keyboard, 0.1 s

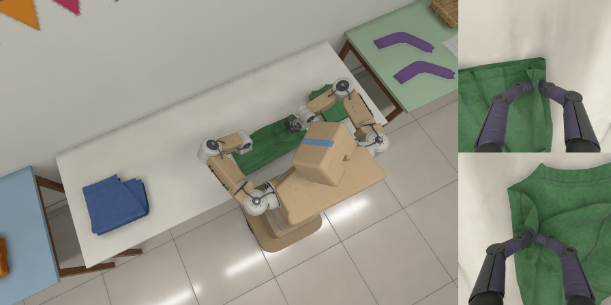R 317 1475 674, -16 93 34, 40 37 -84, 0, tips 0 -10 144, 0 6 143. L 12 1483 538, -14 94 30, -41 -34 85, 0, tips 0 10 144, 0 -7 143. Base. Camera 1512, -2 94 33, 100 2 0

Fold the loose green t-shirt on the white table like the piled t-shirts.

L> x1
